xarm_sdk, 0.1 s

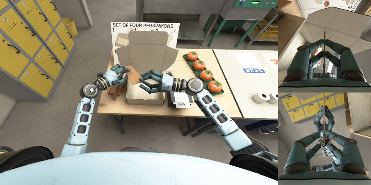R 441 -7 206, 21 97 -11, -30 -4 -95, 19, tips 19 -18 131, 19 18 131, -19 18 131, -19 -18 131. L 529 86 175, 75 -62 -22, 31 3 95, 0, tips 19 6 131, 19 -7 131, -19 -7 131, -19 6 131. Base. Camera 120 2 635, 51 2 -86, 3 -100 0
right.set_servo_cartesian([440.9, -7.4, 206.4, -96.6, 16.5, -13.9])
right.set_gripper_position(146)
right.move_thumb(18.6, -17.6, 131.3)
right.move_index(18.6, 17.9, 131.4)
right.move_middle(-18.6, 17.9, 131.4)
right.move_ring(-18.6, -17.9, 131.4)
left.set_servo_cartesian([528.9, 86.5, 175.3, 103.2, 12.6, 53.5])
left.set_gripper_position(0)
left.move_thumb(18.6, 6.3, 130.5)
left.move_index(18.6, -6.8, 130.9)
left.move_middle(-18.6, -6.7, 130.9)
left.move_ring(-18.6, 6.4, 130.7)
base.move(0.0, 0.0, 0.0)

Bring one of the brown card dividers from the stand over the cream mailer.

right.set_servo_cartesian([444.5, 9.6, 204.8, -96.8, 16.4, -14.1])
right.set_gripper_position(143)
right.move_thumb(18.6, -17.8, 131.4)
right.move_index(18.6, 17.8, 131.4)
right.move_middle(-18.6, 17.8, 131.4)
right.move_ring(-18.6, -17.8, 131.4)
left.set_servo_cartesian([528.8, 86.3, 175.5, 103.2, 12.5, 53.5])
left.move_thumb(18.6, -8.6, 122.7)
left.move_index(18.6, 15.1, 118.0)
left.move_middle(-18.6, 15.2, 118.0)
left.move_ring(-18.6, -15.5, 117.7)
base.move(0.1, -0.1, 0.0)
